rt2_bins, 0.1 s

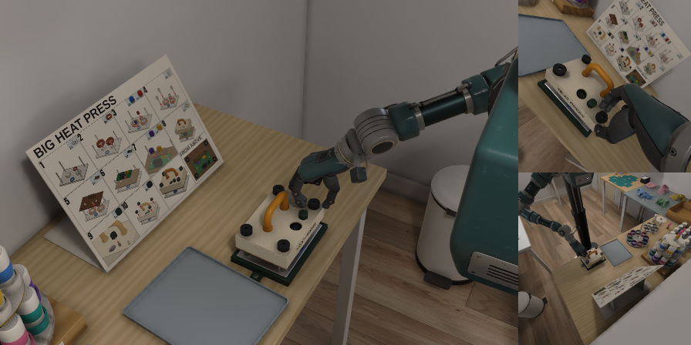R 421 -259 95, 1 0 -100, 97 26 1, 33, tips 15 23 124, 24 70 125, 7 71 125, -10 40 66, -22 40 60. Base. Camera 73 631 1024, 35 -66 -66, -88 -47 -1

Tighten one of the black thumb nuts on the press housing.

0 128 128 128 128 128 128 173 128 130 128 128 127 128 128 125 128 128 128 128 128 128 128 128 128 128
